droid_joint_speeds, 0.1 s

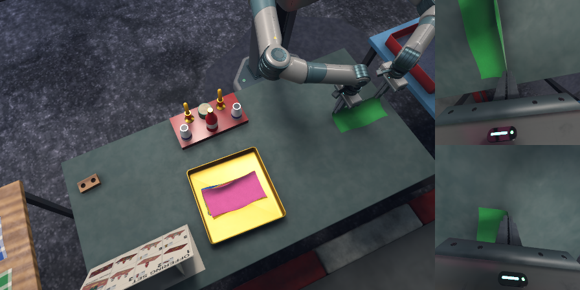R joints 89 26 -101 94 -92 78 -18, 627 -104 54, 0 0 -100, -100 8 0, 2. L joints 76 26 -82 91 77 -92 -31, 644 111 54, 0 1 -100, -100 8 0, 2. Torso joints 683. Base. Camera 1049 -852 1274, -38 13 -92, 42 91 -4

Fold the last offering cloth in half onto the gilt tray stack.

[0.18, -0.03, 0.13, -0.15, 0.20, 0.20, -0.14, 0.98, 0.21, -0.07, 0.12, -0.18, 0.16, -0.19, -0.11, 0.98, -0.001, 0.000, 0.000, 0.00]
